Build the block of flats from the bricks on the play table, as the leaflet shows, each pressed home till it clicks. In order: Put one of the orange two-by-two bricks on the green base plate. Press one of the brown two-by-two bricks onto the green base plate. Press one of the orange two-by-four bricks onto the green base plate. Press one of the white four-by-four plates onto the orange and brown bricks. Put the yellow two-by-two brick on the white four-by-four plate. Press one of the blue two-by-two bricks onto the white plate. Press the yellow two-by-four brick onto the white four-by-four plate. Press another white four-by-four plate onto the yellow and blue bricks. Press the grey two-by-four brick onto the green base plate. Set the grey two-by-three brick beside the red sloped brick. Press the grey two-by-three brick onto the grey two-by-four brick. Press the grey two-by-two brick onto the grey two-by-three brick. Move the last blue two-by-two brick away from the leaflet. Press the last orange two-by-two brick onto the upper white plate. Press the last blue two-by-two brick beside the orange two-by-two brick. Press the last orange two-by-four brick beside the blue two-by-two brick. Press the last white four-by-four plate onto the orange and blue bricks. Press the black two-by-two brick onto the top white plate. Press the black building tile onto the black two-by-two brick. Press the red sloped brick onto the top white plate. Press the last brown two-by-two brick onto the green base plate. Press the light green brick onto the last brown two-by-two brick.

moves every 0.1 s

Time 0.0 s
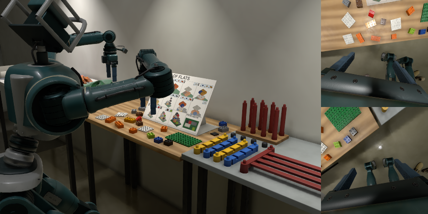C516 R486594562500600500538500408110e498550489 L435580658499600501538501408110e361536649

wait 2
L499500501
L498499502
L497499503500499499500
L496498504e495500499
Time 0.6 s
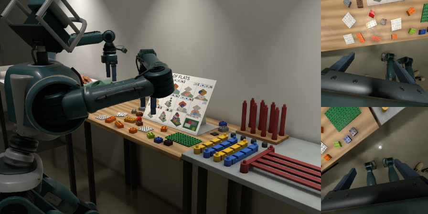C516 R486594562500600500538500408110e498550489 L434579658500600501539501408110e360536649

L494498505501499500500e494499498
L493497506501498499500e493500498
L492498507e492502498
L491498508501498499500e493504499
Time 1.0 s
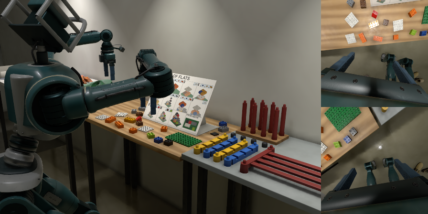C516 R486594562500600500538500408110e498550489 L431578661501600501541501409110e357537648

L490498508501498499500e491505499
L490498508500498498500e490505498
L489498509500498498500e489506498
L488498509500498498500e489507498
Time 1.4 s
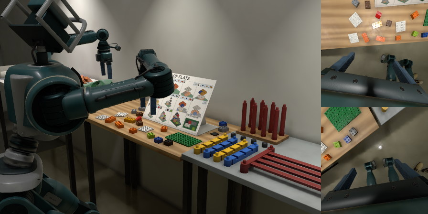C516 R486594562500600500538500408110e498550489 L427578664503600502543500410110e353539647

L488499509500498498500e489507498
L488500509500498498500e490509499
L488501508e490510499
L489502507499499498500
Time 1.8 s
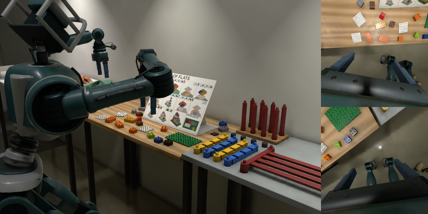C516 R486594562500600500538500408110e498550489 L421577668507600502546498411110e348543647

L490504506499499498500
L491505505498499498500e492513500
L493507504498499498500e495517502
L496509502497499497500e496517502
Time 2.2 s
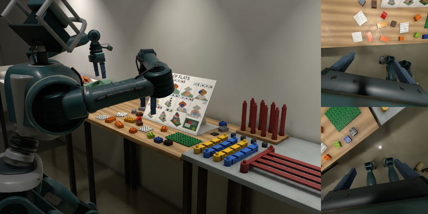C516 R486594562500600500538500408110e498550489 L417580671510599499547494412110e345549647

L499511499496500498500e497517502
L502511497495500498500e502516504
L504512495495500498500e503515504
L507513493495501499500e503515504
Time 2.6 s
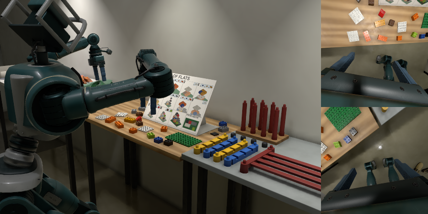C516 R486594562500600500538500408110e498550489 L418585670514599492547486413110e345556648

L509512491495501499500e507515506
L511510490495502499500e508513506
L513509490496502499500e510510506
L514507489497503500500e511508506
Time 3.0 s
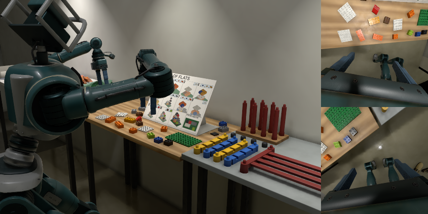C516 R486594562500600500538500408110e498550489 L422589666515598485545480413110e348561650

L514505489497503500500e511507506
L514504489498503500500
L513502490499504501500
L513500490499504501500e514501505
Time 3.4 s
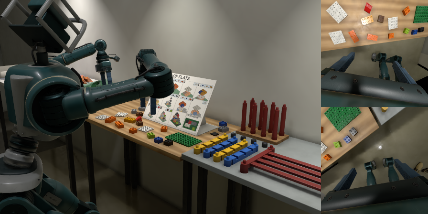C516 R486594562500600500538500408110e498550489 L428591661513597481540477411110e354564652

L513499491500503501500e514500504
L511498492501503502500
L510497493502503502500
L509495494502503502500
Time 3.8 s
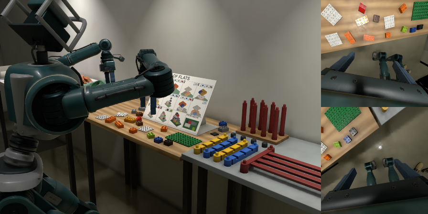C516 R486594562500600500538500408110e498550489 L433590658510598482537479409110e360564654

L507494495503502502500
L506493496503501502500
L504493498504501502500
L503493499504501502500
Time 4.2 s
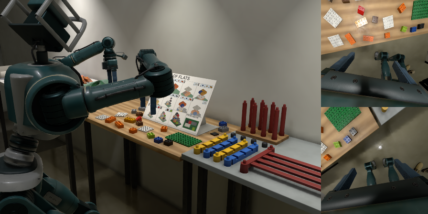C516 R486594562500600500538500408110e498550489 L436588656507599485535484408110e365565655

L502493499504501502500
L501493500503500502500
L500493501503499502500
L499493501504499502500
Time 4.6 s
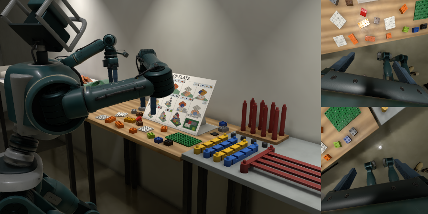C516 R486594562500600500538500408110e498550489 L436584656503600491536491407110e369565656

L499493501504500502500
L498494502503499502500
Re499500500 L498494503503499502500e478438489
L497495503502499501500e479441489
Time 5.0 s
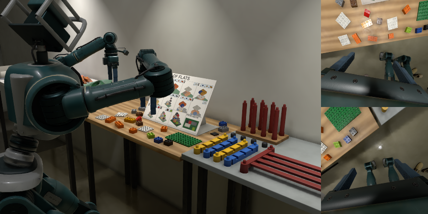C516 R486594562500600500538500408110e498550489 L437582656501600496536496407110e370562656

L494493505503497501500e477445488
L489492509e476453488
L487494510502494501500
L487495510
